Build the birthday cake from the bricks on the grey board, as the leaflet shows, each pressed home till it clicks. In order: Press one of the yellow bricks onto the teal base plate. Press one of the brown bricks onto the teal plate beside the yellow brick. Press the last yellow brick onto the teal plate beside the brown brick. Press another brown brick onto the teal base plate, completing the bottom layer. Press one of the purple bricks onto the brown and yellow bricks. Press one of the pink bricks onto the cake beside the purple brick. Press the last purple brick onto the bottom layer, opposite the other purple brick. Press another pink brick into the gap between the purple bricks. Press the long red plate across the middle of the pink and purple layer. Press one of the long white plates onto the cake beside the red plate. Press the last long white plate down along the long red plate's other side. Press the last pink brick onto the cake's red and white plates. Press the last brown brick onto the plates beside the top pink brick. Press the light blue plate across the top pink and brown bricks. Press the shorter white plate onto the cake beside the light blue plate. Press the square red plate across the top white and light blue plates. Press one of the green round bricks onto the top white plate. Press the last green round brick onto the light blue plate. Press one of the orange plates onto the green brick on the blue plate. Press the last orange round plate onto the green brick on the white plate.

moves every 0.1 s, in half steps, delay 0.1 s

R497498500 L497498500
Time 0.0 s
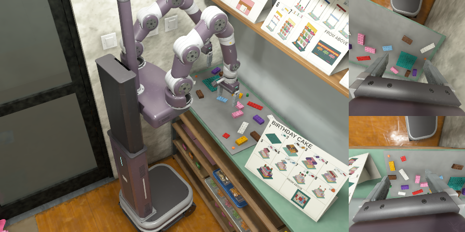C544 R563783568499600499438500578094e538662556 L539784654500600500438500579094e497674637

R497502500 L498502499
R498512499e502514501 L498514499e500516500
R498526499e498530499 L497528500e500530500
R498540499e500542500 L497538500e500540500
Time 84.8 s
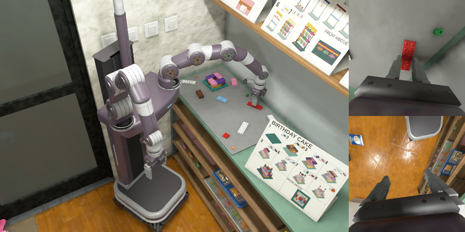C544 R473816486499600501562500578094e455696509 L621843624499600500560500580031e566741620

L497516501
L497506501501500498496
L498502499
L498502499
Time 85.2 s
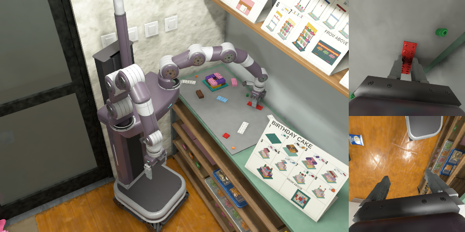C544 R473816486499600501562500578094e455696509 L621846624500600500560500580027e567744620

hold
hold
L498500499500500500487
hold
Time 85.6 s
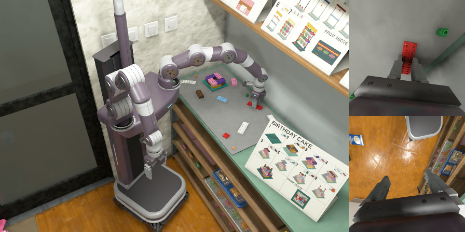C544 R473816486499600501562500578094e455696509 L621846624500600500560500580024e567745620

hold
hold
L496484500500500500490
L494466504
L480462518500504500500
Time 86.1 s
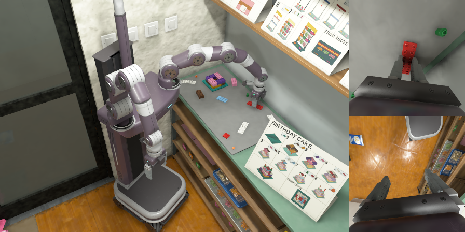C544 R473816486499600501562500578094e455696509 L621844624500600501560499580025e567744620

L460466535500508500500
L442472558500514500500
L427474572499518502500
L421476578499518502500
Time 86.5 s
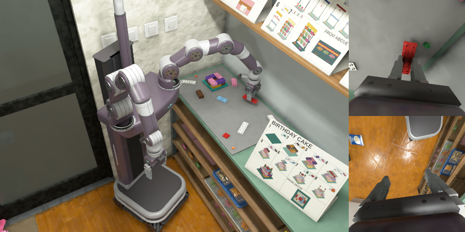C544 R473816486499600501562500578094e455696509 L612838634501600500566499575025e562733624

L421478578501516503500
L420478580502518501500
L420476580502518501500
L420476580501518503500
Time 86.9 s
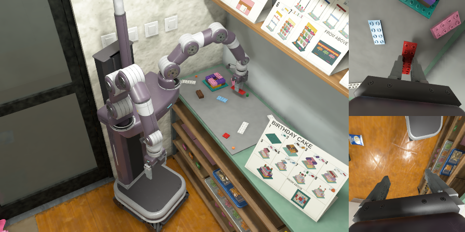C544 R473816486499600501562500578094e455696509 L595833651501600500575499566025e554723635

L420480580501518503500
L421488578502518501500
L421494578502518501500
L425498573501516503500
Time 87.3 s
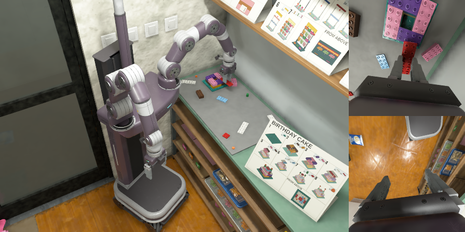C544 R473816486499600501562500578094e455696509 L579830668501600500583499555025e544717645

L434498566501514503500
L450498549502510501500
L465498533502508501500
L482500517
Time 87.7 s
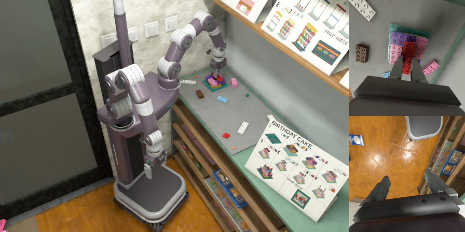C544 R473816486499600501562500578094e455696509 L567830680501600500588499547025e536715653

L494502504
hold
hold
L498498499
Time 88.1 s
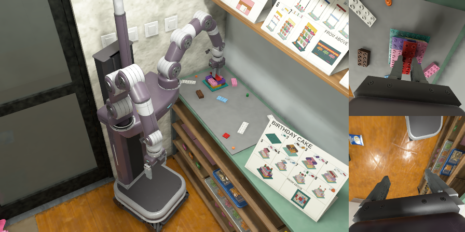C544 R473816486499600501562500578094e455696509 L565831681500600500589500546025e535716654

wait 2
L500504500
L499510502
L499512502
L498510499
L499506497
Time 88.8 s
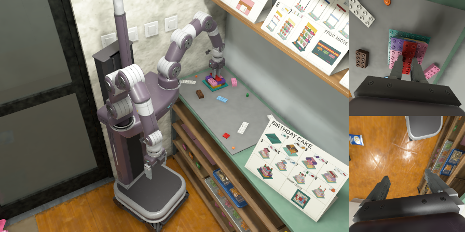C544 R473816486499600501562500578094e455696509 L565833682500600500589500546025e536717655

L499504497
hold
hold
hold
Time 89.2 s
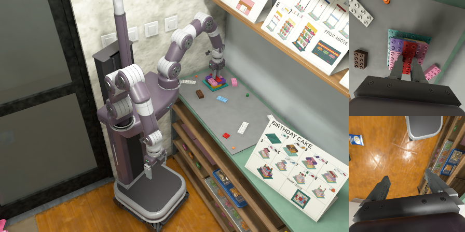C544 R473816486499600501562500578094e455696509 L566834682500600500589500546025e537718656

hold
L498510499
L498520499
L498526499
L498534499
hold
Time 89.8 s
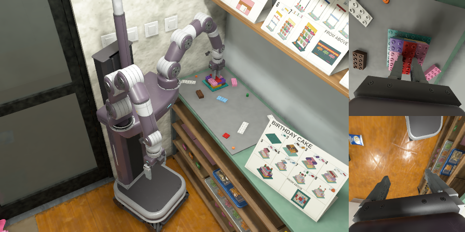C544 R473817485499600501562500578094e455696509 L566835682501600501589499546025e537719656

L498530499
hold
hold
L498514499
L498500499497500501510
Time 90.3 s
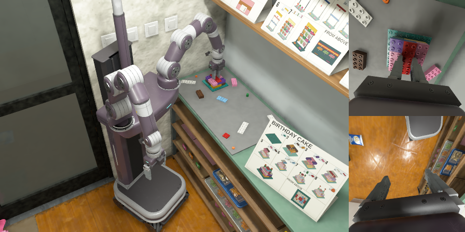C544 R473817485499600501562500578094e455696509 L566835682501600501589499546025e537719656

L498498499497500501509
hold
hold
hold
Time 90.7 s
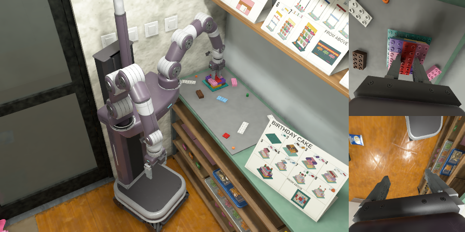C544 R473816486499600501562500578094e455696509 L566835682500600500589500546034e537719656

hold
hold
L498480499
L498464495
